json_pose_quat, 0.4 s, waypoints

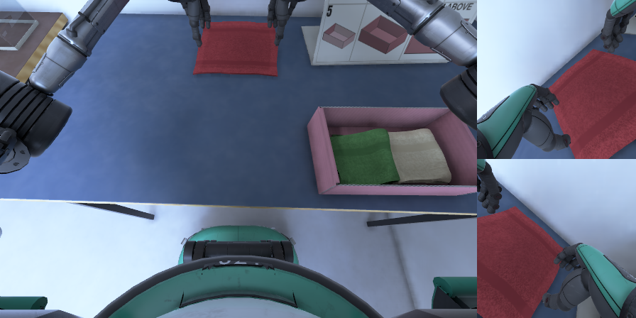R 718 -105 65, 3 5 -100, 99 13 4, 60, tips 15 9 124, 21 84 125, 4 85 125, -12 85 122, -28 87 109. L 710 101 67, 3 -6 -100, -98 19 -4, 60, tips 15 -9 125, 21 -84 125, 4 -84 125, -12 -85 122, -27 -87 109. Base. Head 0 52. Camera 176 0 387, 40 0 -91, 0 -100 0
{"right": {"position": [0.718, -0.105, 0.065], "rotation": [0.006, -0.660, -0.750, -0.031], "gripper": 0.060, "thumb": [0.015, 0.009, 0.124], "index": [0.021, 0.084, 0.125], "middle": [0.004, 0.085, 0.125], "ring": [-0.012, 0.085, 0.122], "little": [-0.028, 0.087, 0.109]}, "left": {"position": [0.710, 0.101, 0.067], "rotation": [0.008, 0.637, -0.770, 0.031], "gripper": 0.060, "thumb": [0.015, -0.009, 0.125], "index": [0.021, -0.084, 0.125], "middle": [0.004, -0.084, 0.125], "ring": [-0.012, -0.085, 0.122], "little": [-0.027, -0.087, 0.109]}, "base": [0.000, 0.000, 0.000], "head": [-0.001, 0.906]}

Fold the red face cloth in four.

{"right": {"position": [0.745, -0.104, 0.035], "rotation": [0.009, -0.667, -0.745, -0.028], "little": [-0.027, 0.087, 0.109]}, "left": {"position": [0.750, 0.098, 0.037], "rotation": [0.010, 0.633, -0.774, 0.023], "thumb": [0.015, -0.008, 0.124]}}
